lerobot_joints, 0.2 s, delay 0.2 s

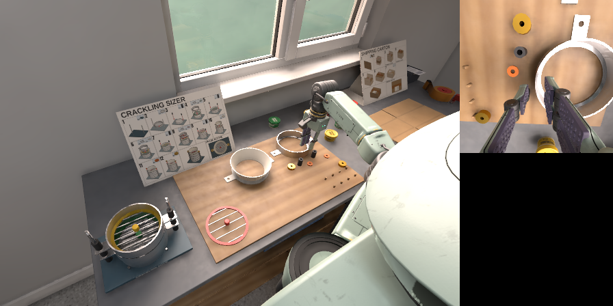R joints 78 97 -86 67 -85 97 -104, 676 -445 85, 0 0 -100, 100 5 0, 25. Torso joints 602. Base. Camera 180 211 736, 64 -35 -69, -48 -88 0
{"j1.pos": 78.4, "j2.pos": 96.9, "j3.pos": -85.6, "j4.pos": 66.9, "j5.pos": -85.1, "j6.pos": 96.7, "j7.pos": -103.9, "grip.pos": 21, "t1.pos": 601.7, "forward.pos": 0.0, "left.pos": 0.0, "turn_left.pos": 0.0}

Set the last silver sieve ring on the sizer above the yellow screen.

{"j1.pos": 78.6, "j2.pos": 96.0, "j3.pos": -86.2, "j4.pos": 67.6, "j5.pos": -85.9, "j6.pos": 95.7, "j7.pos": -103.5, "grip.pos": 21, "t1.pos": 601.6, "forward.pos": 0.0, "left.pos": 0.0, "turn_left.pos": 0.0}
